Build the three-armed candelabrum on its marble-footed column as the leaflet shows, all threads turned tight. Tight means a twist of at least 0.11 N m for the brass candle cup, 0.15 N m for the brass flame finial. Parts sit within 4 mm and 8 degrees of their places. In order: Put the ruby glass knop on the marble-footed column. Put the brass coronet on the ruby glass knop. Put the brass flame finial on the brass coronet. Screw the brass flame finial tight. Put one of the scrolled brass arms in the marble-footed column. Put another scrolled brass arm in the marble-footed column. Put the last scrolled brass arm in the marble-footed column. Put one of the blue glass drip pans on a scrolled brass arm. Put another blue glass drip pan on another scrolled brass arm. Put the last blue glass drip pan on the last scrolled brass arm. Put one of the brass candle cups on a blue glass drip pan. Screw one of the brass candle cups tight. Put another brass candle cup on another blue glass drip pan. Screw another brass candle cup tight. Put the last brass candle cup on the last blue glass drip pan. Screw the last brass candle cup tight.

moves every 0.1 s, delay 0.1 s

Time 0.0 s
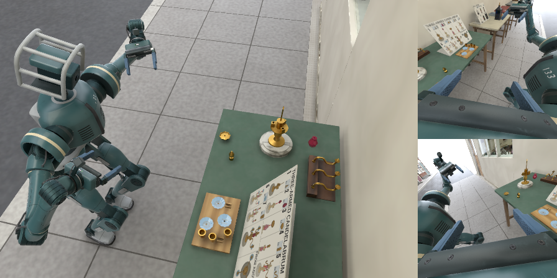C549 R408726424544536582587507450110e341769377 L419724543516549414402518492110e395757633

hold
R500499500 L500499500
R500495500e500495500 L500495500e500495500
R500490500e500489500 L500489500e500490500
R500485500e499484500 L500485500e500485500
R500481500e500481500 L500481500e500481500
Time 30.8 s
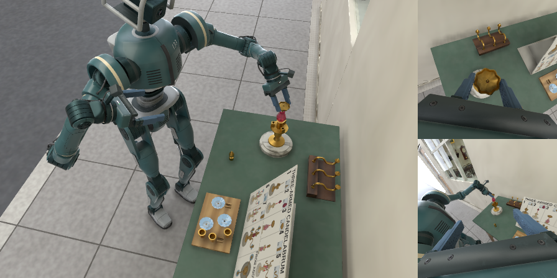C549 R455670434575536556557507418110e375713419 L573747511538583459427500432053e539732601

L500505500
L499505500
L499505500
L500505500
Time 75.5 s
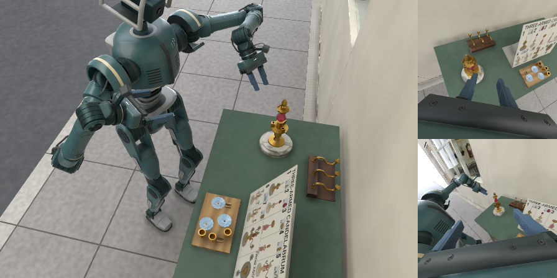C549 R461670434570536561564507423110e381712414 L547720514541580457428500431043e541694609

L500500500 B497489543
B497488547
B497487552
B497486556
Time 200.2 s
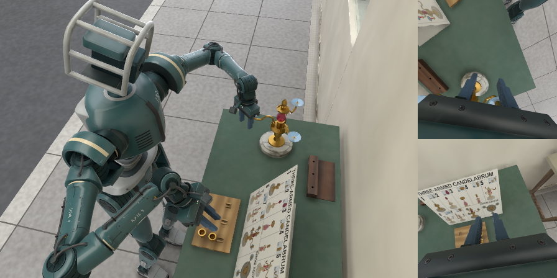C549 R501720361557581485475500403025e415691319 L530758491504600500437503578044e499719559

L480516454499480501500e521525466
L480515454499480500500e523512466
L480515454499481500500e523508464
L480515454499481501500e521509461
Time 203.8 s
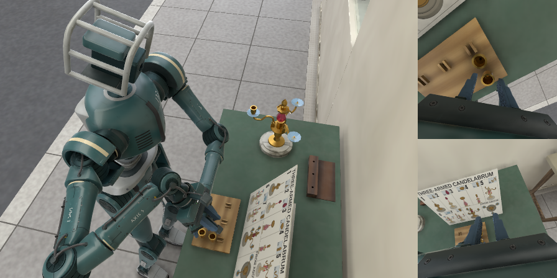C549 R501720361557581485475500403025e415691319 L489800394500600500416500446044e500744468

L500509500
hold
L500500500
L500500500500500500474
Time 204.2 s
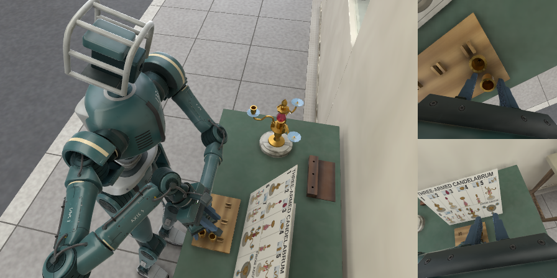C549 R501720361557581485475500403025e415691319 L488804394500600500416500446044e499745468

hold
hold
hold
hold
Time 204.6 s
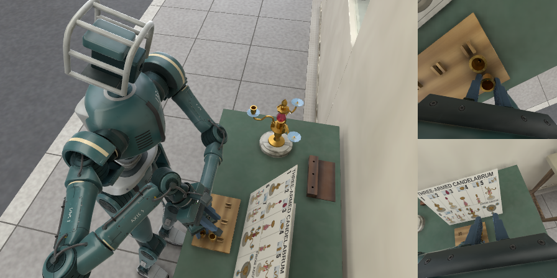C549 R501720361557581485475500403025e415691319 L489804394500600500416500446027e499745468

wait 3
L500485500e502499500
L502470502500498500500
L512465510500490500500
L522468519500481500500
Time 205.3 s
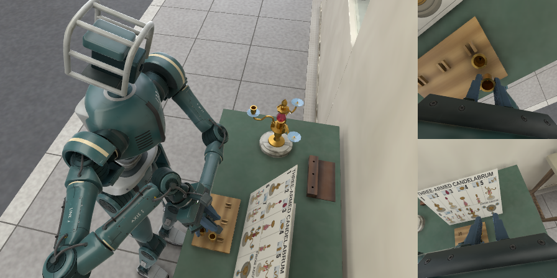C549 R501720361557581485475500403025e415691319 L489798394500600499416500445027e500744468

L529475524500475500500
L532483527501472500500e516496526
L532486529501471500500e518493528
L532486528501471500500e516493528
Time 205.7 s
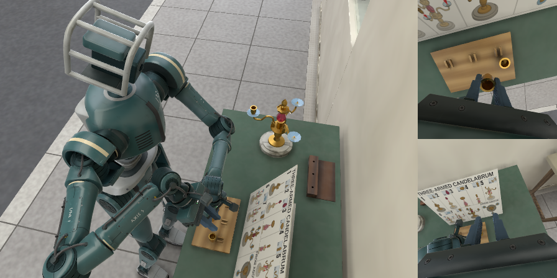C549 R501720361557581485475500403025e415691319 L500786404500600499441500420027e507743478

L532486528500471500500e517489528
L532485528500471499500e515488528
L533486529501471499500e514487527
L533486529501472500500e513486527
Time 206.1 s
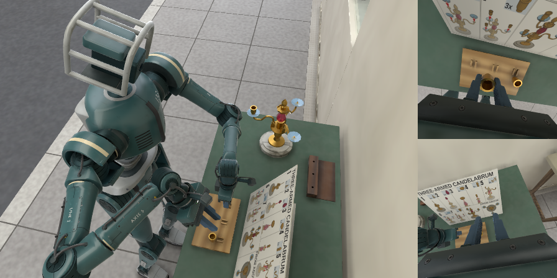C549 R501720361557581485475500403025e415691319 L515779419502600499487499401027e516737494

L532486528500472500500e511487526
L532485528500471500500e511483526
L532485529501471500500e509484524
L533486529501471500500e505489522
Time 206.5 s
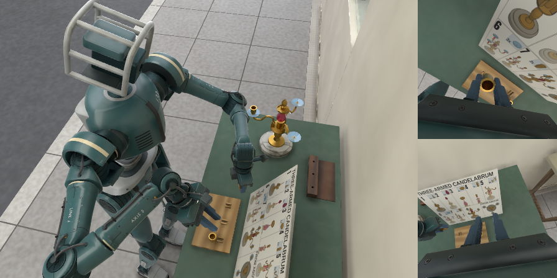C549 R501720361557581485475500403025e415691319 L528773430502600500525499403027e519732503

L532487528501471500500e505486522
L532485528501472500500e506481521
L532485529501472499500
L532486529501471499500
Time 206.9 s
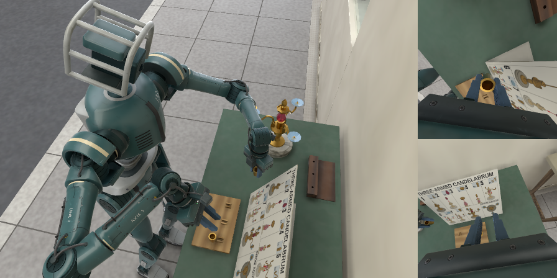C549 R501720361557581485475500403025e415691319 L542767443501600501565500424027e522725513

L532486529501471500500
L532486529501472500500
L532486528501472500500e503482513
L532485528501471499500e504479512
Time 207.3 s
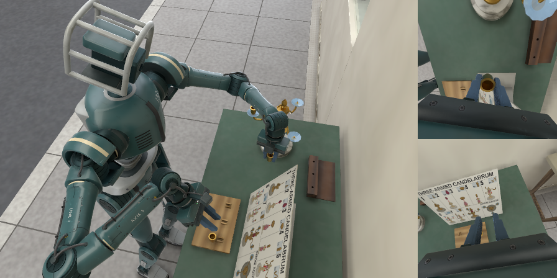C549 R501720361557581485475500403025e415691319 L557760457501600503593500464027e522719521

L532485529501471499500e502487508
L531486529501472500500e501491505
L531486528501472500500
L529488526501474499500
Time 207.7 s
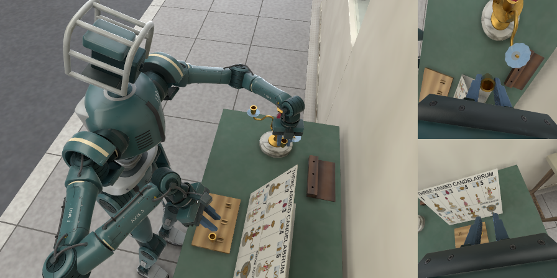C549 R501720361557581485475500403025e415691319 L571753470499600504600500508027e523713524

L523497521501482499500
L517506515501491500500
L509506508
hold
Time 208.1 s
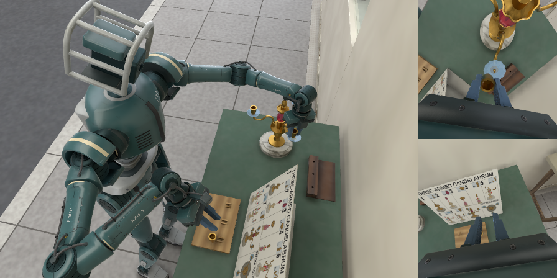C549 R501720361557581485475500403025e415691319 L580752478498600504595500530027e524712523

hold
hold
L503502503499500499500
L505504506
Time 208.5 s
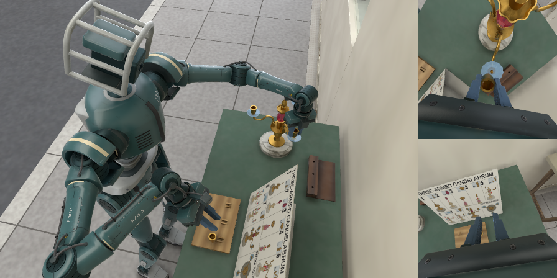C549 R501720361557581485475500403025e415691319 L581753479499600504595500530027e524712523

L504506506499500499500
L502506504
L501504502
hold
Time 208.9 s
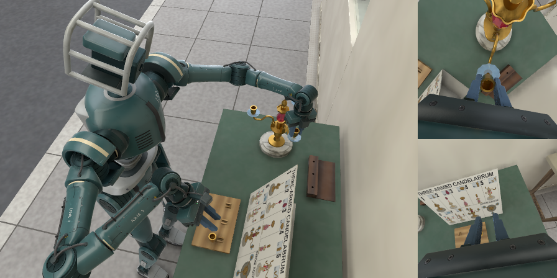C549 R501720361557581485475500403025e415691319 L582755481500600503595499531027e523713525

hold
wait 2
L500502500
L500504500
L500505500
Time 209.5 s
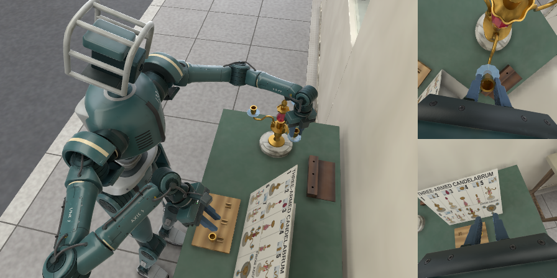C549 R501720361557581485475500403025e415691319 L582756481500600503595499531027e523713525

L500504500
L500504500
L500503500
hold
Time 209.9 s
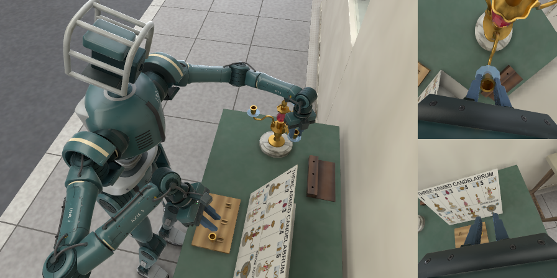C549 R501720361557581485475500403025e415691319 L582757481500600503595499531027e523714525

hold
L500501500499516500500
L500501500499533501500
L500501500499544502500
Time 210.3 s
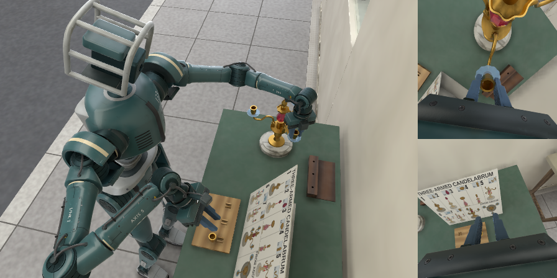C549 R501720361557581485475500403025e415691319 L582757481500600503598499521027e523714525

L500501500499550502500
L500501500499553501500
L500501500499554501500
L501501500499554501500
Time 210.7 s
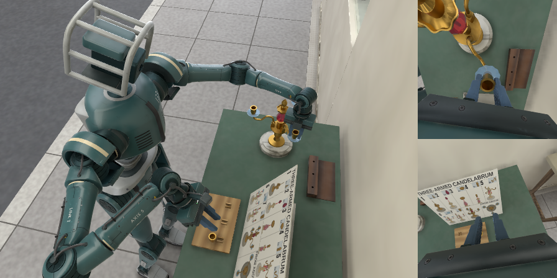C549 R500720361557581485475500403025e415691319 L582758481500600503587502451027e523712525

L501501500499553501500
L501501500499553501500
L501501500499554501500
L501501499499554501500
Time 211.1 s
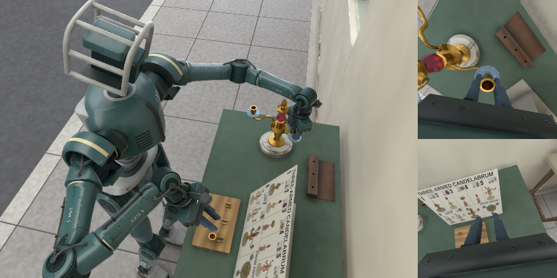C549 R500720361557581485475500403025e415691319 L582758482500600504524504403027e523710526

L501501499499554502500
L501501499499554502500
L501501499499553501500
L501500499498553501500
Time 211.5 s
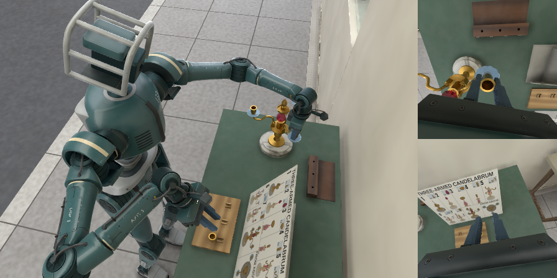C549 R500720361557581485475500403025e415691319 L582758482500600504445503417027e524709526

L501500499499554502500
L501500499499554502500
L501500498499554502500
L501500498499554501500
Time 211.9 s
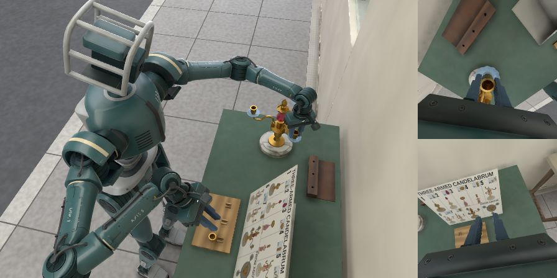C549 R501720361557581485475500403025e415691319 L582758482500600503402500483027e524708527

L501500498499553501500
L501500498499553501500
L501500498499554501500
L500500498499554501500
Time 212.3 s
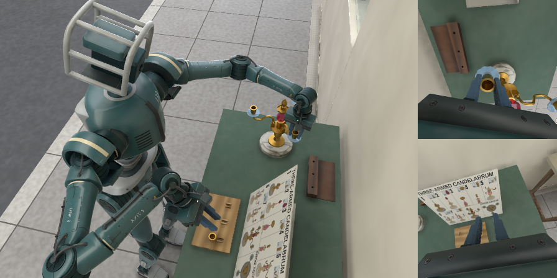C549 R501720361557581485475500403025e415691319 L582758482500600503426498567027e524706527

L500500498499554501500
L501500498499554502500
L501500499499552502500
L501500498499547501500
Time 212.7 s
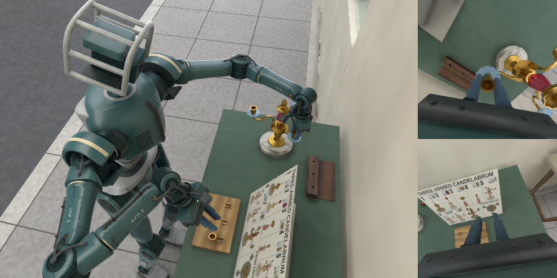C549 R500720361557581485475500403025e415691319 L582758482499600504499496600027e524705527

L500500498499538501500
L500500499499522500500
L501500499499508500500
hold
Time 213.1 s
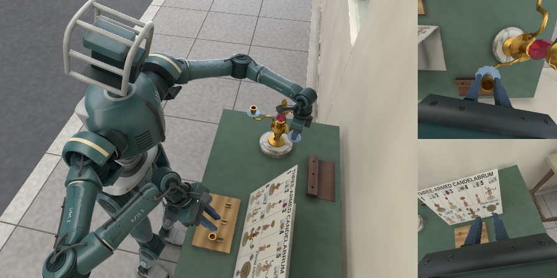C549 R501720361557581485475500403025e415691319 L582758482500600504543496590027e524705527

hold
L500501499499484499511
L500501499499466498500
L500500500500455498500
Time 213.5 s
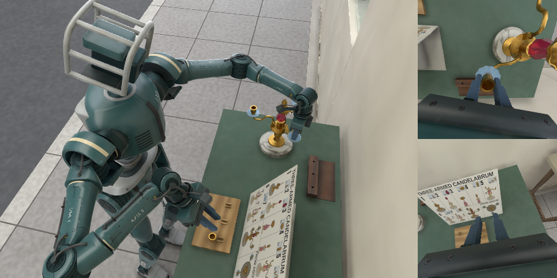C549 R501720361557581485475500403025e415691319 L582758481500600503528497596034e524705527

L500500501500449498500
L500500501500446498500
L500500501500446498500
L500500500500446498500
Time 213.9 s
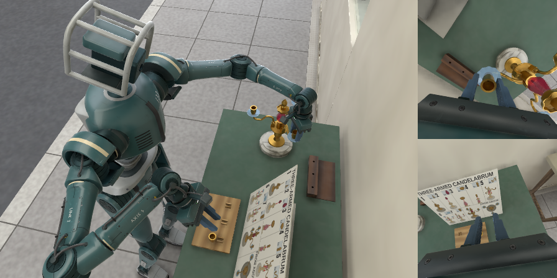C549 R501720361557581485475500403025e415691319 L582758481500600503462497593038e524706527

L500501500500446498500
L500500500500445498500
L499500500500445498500
L499500500500446498500
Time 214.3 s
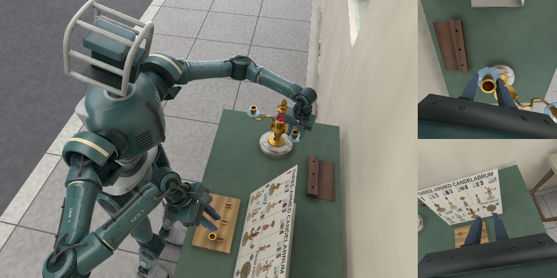C549 R501720361557581485475500403025e415691319 L582758482500600503406499534038e524707527

L500500501500446498500
L500500500500446498500
L500500500500446498500
L500500500500446498500
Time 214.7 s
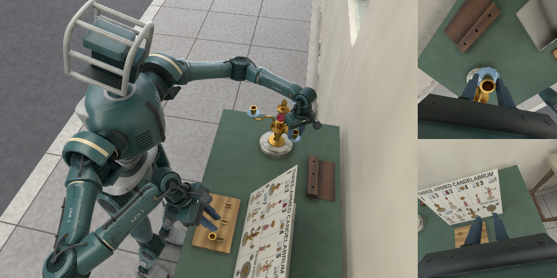C549 R501720361557581485475500403025e415691319 L582758482500600503411502454038e524708527

L500500500500445499500
L500500499500445499500
L500500499501446498500
L499501500501446498500
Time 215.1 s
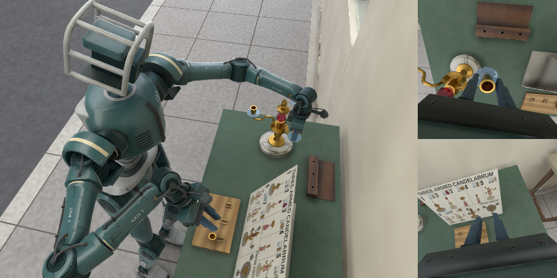C549 R501720361557581485475500403025e415691319 L582758481500600503474502403038e523709526

L500500500500446498500
L500500501500446498500
L500500500500445498500
L500500500500445498500
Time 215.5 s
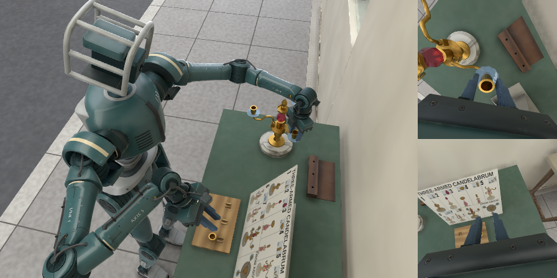C549 R501720361557581485475500403025e415691319 L582758482500600503562502421038e523711526

L500500500500446499500
L500500500500446499500
L500501500501447498500
L500500500501453498500
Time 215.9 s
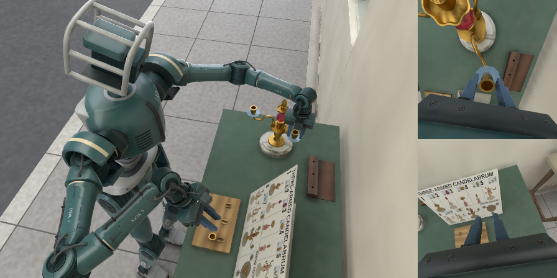C549 R501720361557581485475500403025e415691319 L582758481500600503600500492038e523713525

L500500500500464499483
L500500499500494500500
L500500500500524501500
L500500500500543501500
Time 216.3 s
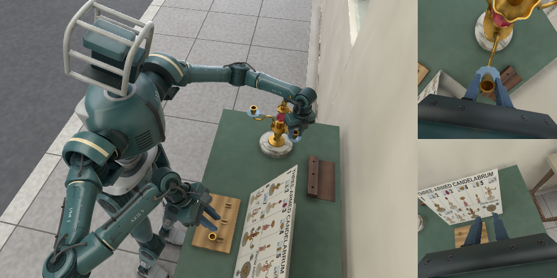C549 R501720361557581485475500403025e415691319 L582758481500600503596499527028e523714525

L500500500499552502500
L500500500500554502500
L501500500500554502490
L501500500499555502500
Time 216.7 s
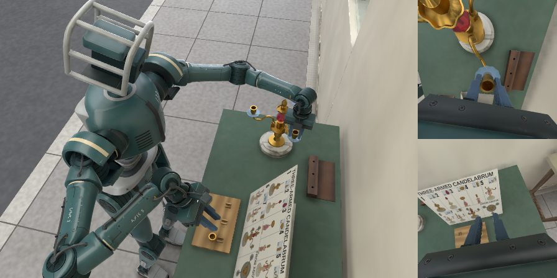C549 R501720361557581485475500403025e415691319 L582758482500600503590502457027e523712526

L500500500499555501500
L500500499499555501500
L501500499499555501500
L501500499499555501500
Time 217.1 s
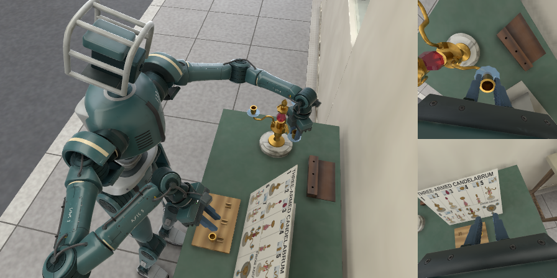C549 R501720361557581485475500403025e415691319 L582758482500600504518504402027e523710526

L501500499499554502500
L501500499499554502500
L501500499499555502500
L501500499498555501500
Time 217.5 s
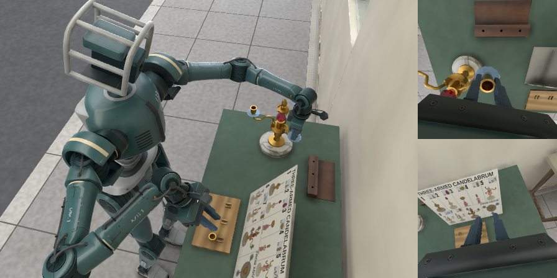C549 R501720361557581485475500403025e415691319 L582758482499600504448503414027e524709526

L501500499498555501500
L500500498499555502500
L500500498500555502500
L501499499500555502500
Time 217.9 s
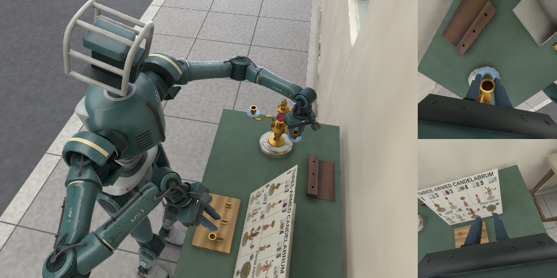C549 R501720361557581485475500403025e415691319 L582758482500600503400500492027e524707527

L501499499499555502500
L501499499499554501500
L501500498499554501500
L501500498499555502500
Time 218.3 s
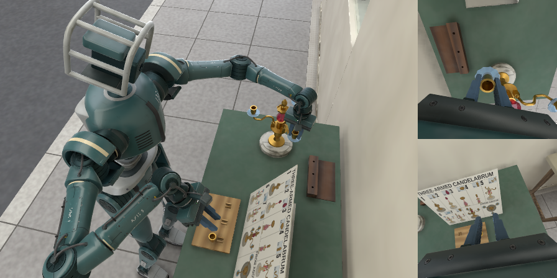C549 R501720361557581485475500403025e415691319 L582758482500600503427498568027e524706527

L500500498499555502500
L500500498499555501500
L501500498499554501500
L501500498499548501500
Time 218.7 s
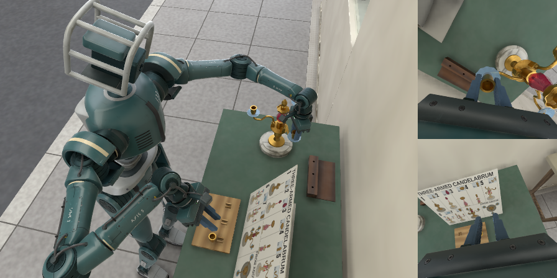C549 R501720361557581485475500403025e415691319 L582758482500600504491496600027e524706527

L500500498499539501500
L500500498499523500500
hold
L501500499499501500500
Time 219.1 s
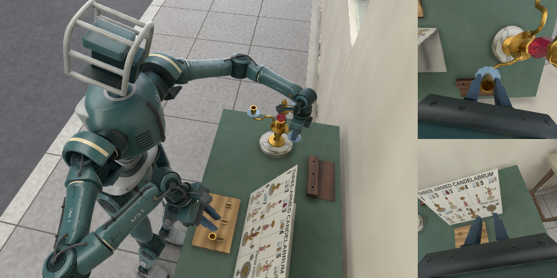C549 R501720361557581485475500403025e415691319 L582758482500600504547497588027e524705527

hold
hold
L500500499499483499511
L500500499499466498500
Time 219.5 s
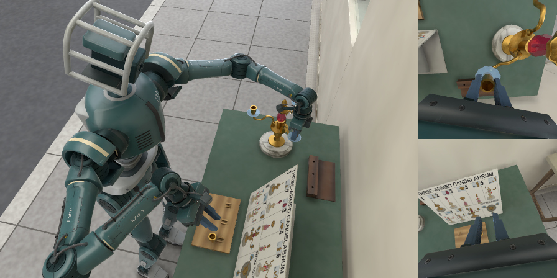C549 R501720361557581485475500403025e415691319 L582758482500600504544497590027e524705527

L500500499500455498500
L500500501500448498500
L500500501500446498500
L500500501500445498500
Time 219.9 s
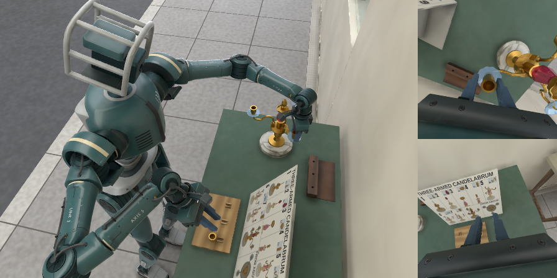C549 R501720361557581485475500403025e415691319 L582758481500600503485497599038e524706527

L500500500500445498500
L500501500500446499500
L500500500500446499500
L500500500500445498500
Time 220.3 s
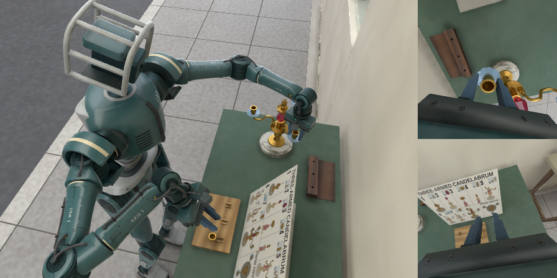C549 R501720361557581485475500403025e415691319 L582758482500600503411498546038e524707526

L499500500500445498500
L499500500500445498500
L500500500501445498500
L500500500501446498500
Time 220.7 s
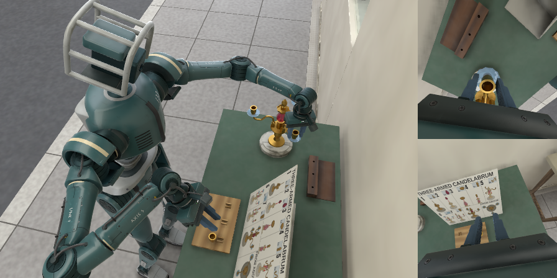C549 R501720361557581485475500403025e415691319 L582758482500600503406501465038e524708527

L500500500500446498500
L500500500500445498500
L500500500500445498500
L500500500500445498500
